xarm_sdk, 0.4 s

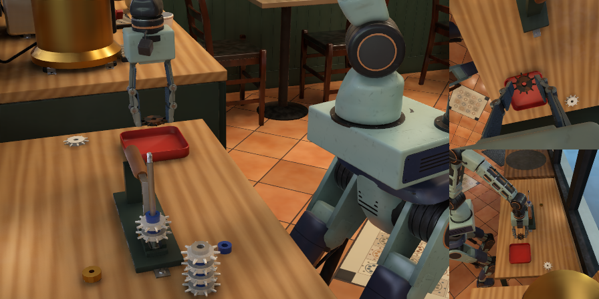R 383 -268 116, 0 1 -100, 98 -22 0, 55. Base. Camera 861 851 592, -46 -78 -42, -86 51 0
arm.set_servo_cartesian([383.3, -268.1, 116.5, -179.7, -0.3, 77.4])
arm.set_gripper_position(341)
base.move(0.0, 0.0, 0.0)

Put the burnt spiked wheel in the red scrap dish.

arm.set_servo_cartesian([357.4, -322.3, 69.5, -180.0, 0.0, 77.3])
arm.set_gripper_position(283)
base.move(-0.2, 0.1, 0.0)
